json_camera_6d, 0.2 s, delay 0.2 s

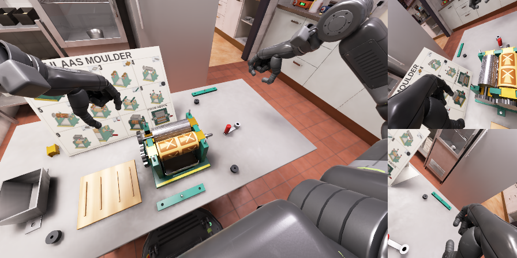R 233 -182 472, -6 60 80, -55 -69 48, 18, tips 17 24 107, 17 69 108, 6 44 74, -10 40 66, -21 39 59. L -217 -38 326, -4 60 80, -39 73 -56, 33, tips 15 -13 124, 16 -79 125, 6 -43 74, -10 -40 65, -21 -39 60. Base. Camera 1265, 6 -60 -80
{"right": {"position": [0.233, -0.182, 0.472], "rotation": [-0.834, 0.408, -0.371, -0.548, -0.687, 0.477], "gripper": 0.018, "thumb": [0.017, 0.024, 0.107], "index": [0.017, 0.069, 0.108], "middle": [0.006, 0.044, 0.074], "ring": [-0.010, 0.040, 0.066], "little": [-0.021, 0.039, 0.059]}, "left": {"position": [-0.217, -0.038, 0.326], "rotation": [0.918, 0.340, -0.203, -0.394, 0.727, -0.562], "gripper": 0.033, "thumb": [0.015, -0.013, 0.124], "index": [0.016, -0.079, 0.125], "middle": [0.006, -0.043, 0.074], "ring": [-0.010, -0.040, 0.065], "little": [-0.021, -0.039, 0.060]}, "base": [0.000, 0.000, 0.000]}

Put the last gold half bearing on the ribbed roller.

{"right": {"position": [0.233, -0.182, 0.472], "rotation": [-0.834, 0.408, -0.370, -0.548, -0.687, 0.477], "gripper": 0.018, "thumb": [0.016, 0.023, 0.107], "index": [0.017, 0.069, 0.108], "middle": [0.006, 0.044, 0.073], "ring": [-0.010, 0.040, 0.066], "little": [-0.021, 0.039, 0.059]}, "left": {"position": [-0.317, -0.047, 0.311], "rotation": [0.994, 0.106, -0.009, -0.091, 0.798, -0.595], "gripper": 0.035, "thumb": [0.015, -0.012, 0.124], "index": [0.016, -0.081, 0.126], "middle": [0.006, -0.044, 0.074], "ring": [-0.010, -0.040, 0.066], "little": [-0.021, -0.038, 0.060]}, "base": [0.000, 0.000, 0.000]}
